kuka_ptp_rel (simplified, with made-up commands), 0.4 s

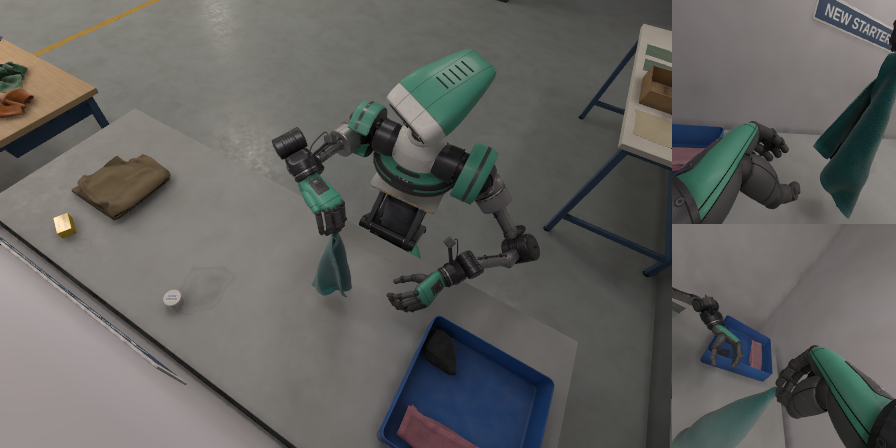R joints 94 13 -21 71 77 -99 -21, 553 -48 465, 14 27 -95, 32 90 30, 0, tips 16 44 122, 20 58 126, 5 54 123, -12 51 122, -27 54 110. L joints 22 54 -6 126 67 -47 55, 513 147 241, 21 -79 -57, -97 -9 -22, 45, tips 15 -17 124, 21 -76 126, 4 -77 125, -13 -78 122, -27 -80 109. Torso joints 241. Base. Camera 978 168 1161, -51 -25 -82, -50 86 5

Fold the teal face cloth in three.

R: PTP_REL {A1 3.74, A2 0.12, A3 -2.90, A4 -7.65, A5 8.82, A6 -2.21, A7 -9.26}
R: SET_index({index_x 0.4, index_y -1.1, index_z -0.4})
L: PTP_REL {A1 -5.38, A2 -3.16, A3 2.83, A4 2.14, A5 -2.96, A6 2.62, A7 7.14}
L: GRIP(44.8)
SET_torso({t1 -1.4})
